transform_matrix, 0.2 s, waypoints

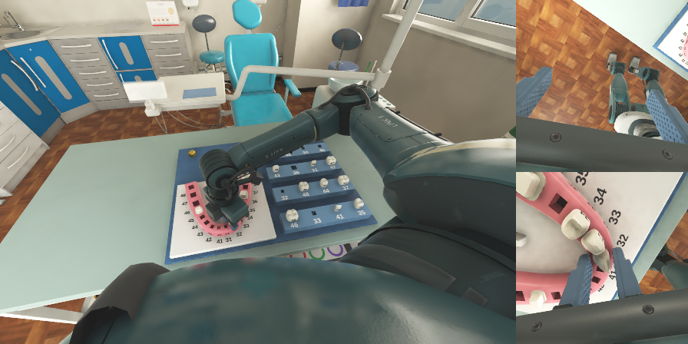R 348 -97 62, 0 0 -100, -97 -25 0, 25. L 361 321 471, 0 0 -100, 0 -100 0, 110. Base. Head -30 48. Camera 97 -39 538, 58 -33 -74, -50 -87 0
right matrix: 0.254 -0.967 -0.004 0.348 -0.967 -0.254 0.003 -0.097 -0.004 0.003 -1.000 0.062; gripper: 0.025
left matrix: 1.000 0.001 0.000 0.361 0.001 -1.000 -0.001 0.321 0.000 0.001 -1.000 0.471; gripper: 0.110
base: 0.000 0.000 0.000
head: -0.525 0.839

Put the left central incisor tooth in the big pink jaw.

right matrix: 0.254 -0.967 -0.003 0.348 -0.967 -0.254 0.004 -0.098 -0.004 0.002 -1.000 0.077
left matrix: 1.000 0.001 0.000 0.361 0.001 -1.000 -0.001 0.321 0.000 0.001 -1.000 0.470
head: -0.522 0.838
